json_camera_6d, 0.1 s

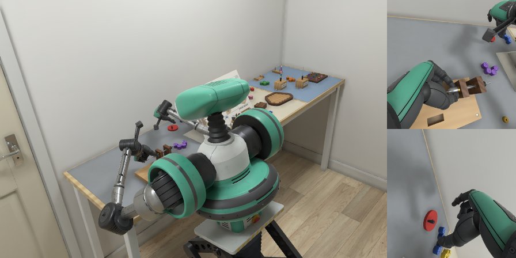R -147 -50 1905, 44 34 83, -81 -26 53, 54, tips 15 0 124, 15 94 125, 6 44 74, -10 40 66, -21 39 60. L -181 122 1613, 75 35 56, 61 -2 -79, 3, tips 15 -34 124, 16 -59 125, 7 -45 63, -10 -43 56, -22 -42 51. Base. Camera 1773, -6 -87 -50
{"right": {"position": [-0.147, -0.050, 1.905], "rotation": [-0.393, 0.905, -0.163, -0.807, -0.255, 0.533], "gripper": 0.054, "thumb": [0.015, 0.000, 0.124], "index": [0.015, 0.094, 0.125], "middle": [0.006, 0.044, 0.074], "ring": [-0.010, 0.040, 0.066], "little": [-0.021, 0.039, 0.060]}, "left": {"position": [-0.181, 0.122, 1.613], "rotation": [0.270, -0.935, 0.228, 0.607, -0.018, -0.794], "gripper": 0.003, "thumb": [0.015, -0.034, 0.124], "index": [0.016, -0.059, 0.125], "middle": [0.007, -0.045, 0.063], "ring": [-0.010, -0.043, 0.056], "little": [-0.022, -0.042, 0.051]}, "base": [0.000, 0.000, 0.000]}

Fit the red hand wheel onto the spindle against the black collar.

{"right": {"position": [-0.150, -0.049, 1.908], "rotation": [-0.401, 0.899, -0.177, -0.812, -0.259, 0.523], "gripper": 0.054, "thumb": [0.015, 0.000, 0.124], "index": [0.015, 0.094, 0.125], "middle": [0.006, 0.043, 0.074], "ring": [-0.010, 0.040, 0.066], "little": [-0.021, 0.039, 0.060]}, "left": {"position": [-0.181, 0.122, 1.613], "rotation": [0.270, -0.936, 0.227, 0.607, -0.018, -0.795], "gripper": 0.000, "thumb": [0.017, -0.049, 0.119], "index": [0.019, -0.044, 0.120], "middle": [0.007, -0.045, 0.063], "ring": [-0.010, -0.042, 0.056], "little": [-0.022, -0.042, 0.051]}, "base": [0.000, 0.000, 0.000]}
